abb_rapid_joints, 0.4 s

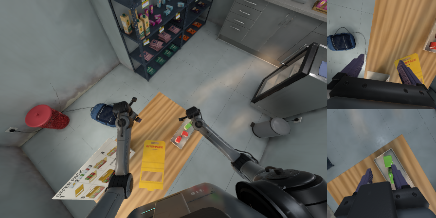R joints -6 23 -23 100 20 -88 83, 390 -320 180, 10 -32 -94, -97 -22 -3, 56. L joints 11 -5 -15 92 14 -98 128, 498 113 267, 8 -9 -99, -81 -59 -1, 94. Torso joints 743. Base. Head -17 69. Camera 213 -17 1010, 35 -11 -93, -30 -95 0
T_ROB_R: MoveAbsJ [-6.1,23.2,-22.7,100.1,20.2,-87.9,83.3], vmax, fine, tool0;
T_ROB_R: g_MoveTo 56.0;
T_ROB_L: MoveAbsJ [11.0,-4.7,-15.4,91.8,13.9,-98.0,128.5], vmax, fine, tool0;
T_ROB_L: g_MoveTo 94.0;
Set_torso [742.7];
Set_base [0.0,0.0,0.0];
Set_head [-17.3,68.7];

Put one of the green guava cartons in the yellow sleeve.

T_ROB_R: MoveAbsJ [-0.3,31.4,-41.8,92.3,27.1,-86.5,96.7], vmax, fine, tool0;
Set_base [-0.1,0.1,0.0];
Set_head [-17.4,68.6];
